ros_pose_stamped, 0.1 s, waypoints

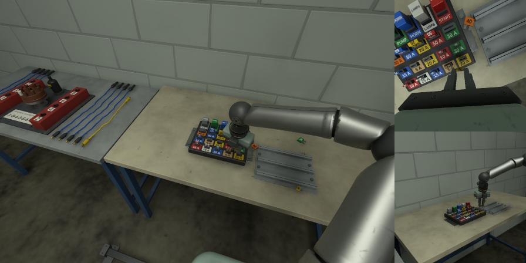R 514 151 100, 17 -6 -98, -35 -94 0, 18. Base. Camera 10 173 688, 67 20 -71, 28 -96 0
pose: {position: {x: 0.5145, y: 0.1506, z: 0.0997}, orientation: {x: 0.980, y: -0.176, z: 0.090, w: 0.017}}
gripper: {position: 0.0177}
base: {forward: 0.0000, left: 0.0000, turn_left: 0.000}

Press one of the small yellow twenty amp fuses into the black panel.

pose: {position: {x: 0.5412, y: 0.1900, z: 0.0945}, orientation: {x: 0.967, y: -0.092, z: 0.237, w: 0.022}}
gripper: {position: 0.0000}
base: {forward: -0.0001, left: -0.0005, turn_left: 0.000}
